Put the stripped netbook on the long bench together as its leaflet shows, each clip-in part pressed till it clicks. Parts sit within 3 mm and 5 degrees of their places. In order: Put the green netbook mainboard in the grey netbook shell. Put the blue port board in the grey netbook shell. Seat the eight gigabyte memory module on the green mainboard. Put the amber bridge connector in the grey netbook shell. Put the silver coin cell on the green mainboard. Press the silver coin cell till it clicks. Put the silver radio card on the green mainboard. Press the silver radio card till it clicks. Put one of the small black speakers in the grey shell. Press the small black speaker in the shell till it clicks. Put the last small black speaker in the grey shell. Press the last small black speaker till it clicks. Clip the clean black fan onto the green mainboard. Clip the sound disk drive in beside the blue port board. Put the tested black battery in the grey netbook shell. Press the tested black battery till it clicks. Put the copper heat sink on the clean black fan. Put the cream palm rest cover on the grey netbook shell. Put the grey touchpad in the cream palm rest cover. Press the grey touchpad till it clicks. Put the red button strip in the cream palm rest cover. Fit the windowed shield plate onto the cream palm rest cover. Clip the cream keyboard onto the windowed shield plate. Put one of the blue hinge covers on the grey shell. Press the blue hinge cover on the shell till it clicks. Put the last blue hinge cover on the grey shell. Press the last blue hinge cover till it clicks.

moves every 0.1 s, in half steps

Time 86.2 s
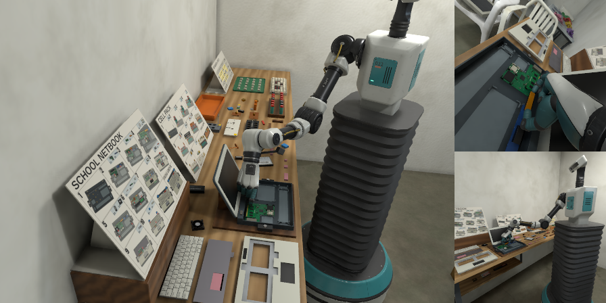C531 R531701502498600501486500401026t516519607i517576608m506545563r490543556l478542551e593653578

hold
hold
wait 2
R504498499
R504502500
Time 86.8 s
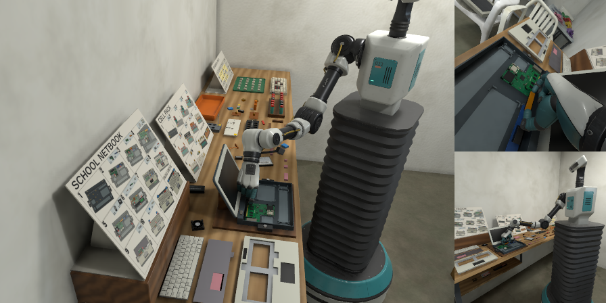C531 R531700502498600501486500401026t516519607i517576608m506545563r490543556l478542551e593653578

hold
R506502500
R504500499
R502498499
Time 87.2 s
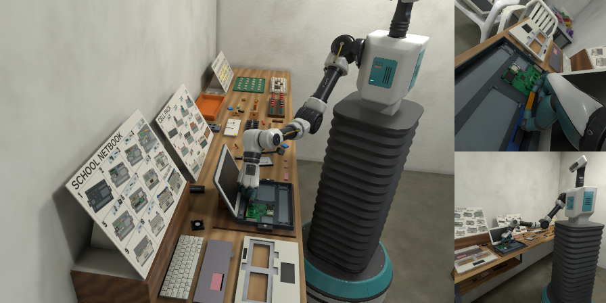C531 R531701502498600500486500401026t516519607i516576608m506545563r490543556l478542551e593654578

R500498500
R498498501
R499498498
R501498497
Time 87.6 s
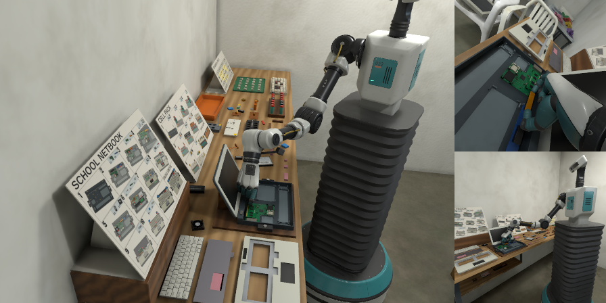C531 R531701502498600500486500401026t516519607i517576608m506545563r490543556l478542551e593653578

R504498499
R503498501
hold
hold
R504498499500500500500
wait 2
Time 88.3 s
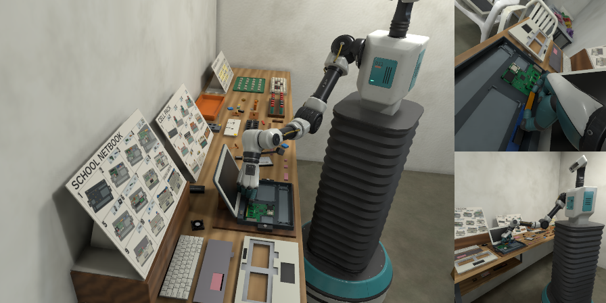C531 R531701502498600500486500401026t516519607i517576608m506545563r490543556l478542551e593653578

R504504499501500508500
R504510499501500515500
R504518500500500513500
R504524500
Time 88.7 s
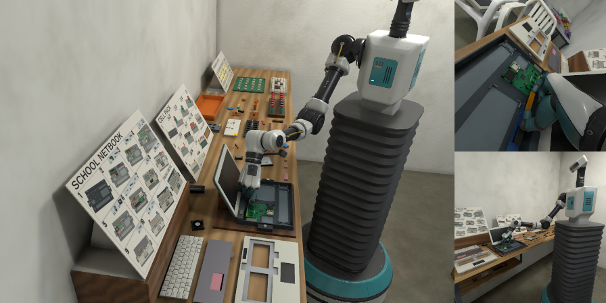C531 R531701502491600500486499401027t516518606i517576607m506545563r490543556l478542551e595655579

R504528499
R504532499
hold
R504530499
hold
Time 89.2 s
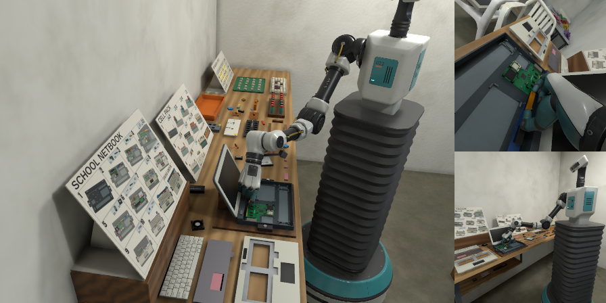C531 R531702503491600500486498401027t516518606i517576607m506545563r490543556l478542551e595655578

R504528499
R504518499
R504506499
R504496499
R504488499502500499500
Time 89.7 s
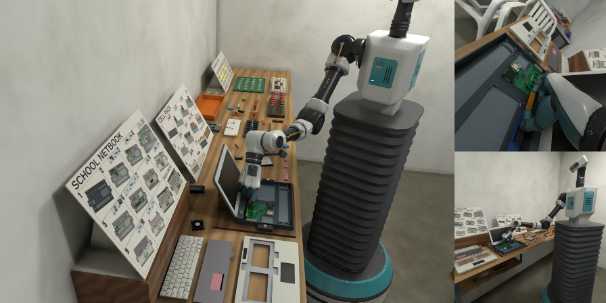C531 R531702503492600500486499401027t516518607i517576607m506545563r490543556l478542551e595655579

R504488499
hold
hold
Rt500505499i500495499
Rt500501499i500498499
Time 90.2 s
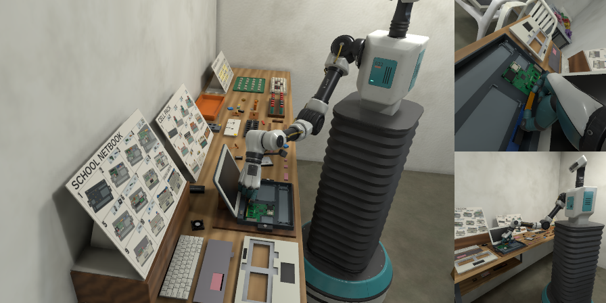C531 R531701502492600501486500401027t516518607i517576608m506545563r490543556l478542551e596655579

R502492499t500499500i500501500
Rt500497501i500504500
hold
Rm500499503r500499502l500499502
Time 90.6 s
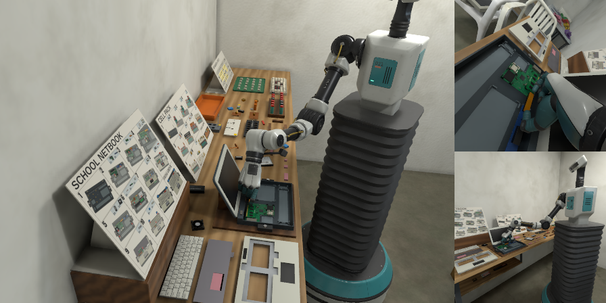C531 R531700502492600501486499401030t516516608i516578608m506545563r490543556l478542551e596655579

R503496501t500499500m500499507r500499504l500499503
R503488501m500498507r500497505l501497504
R503478501m500500506r500499506l501499505
R503470501m500500504r500500504
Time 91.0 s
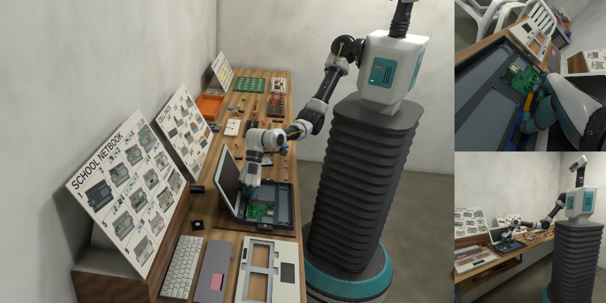C531 R531699502492600501486500401031t516515608i516579608m506543571r490540562l479539555e595655579

R503468501r500501503l500500503
R503476501m500500502r500500502
Rl500500502
Rr500499501
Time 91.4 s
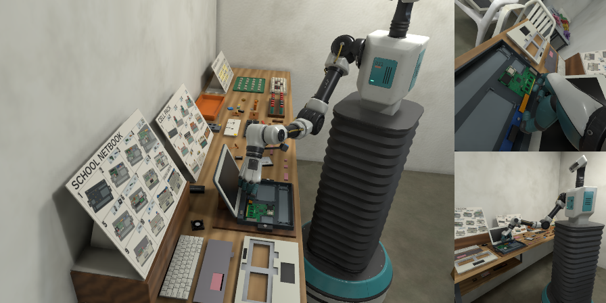C531 R531695503492600501486500401031t516515608i516579608m506543574r490541565l478539559e595655579

Rr500499501
hold
R504488505t501511498i501488499
R505476513500498500500t501512498
R510472539499494498500i500492500
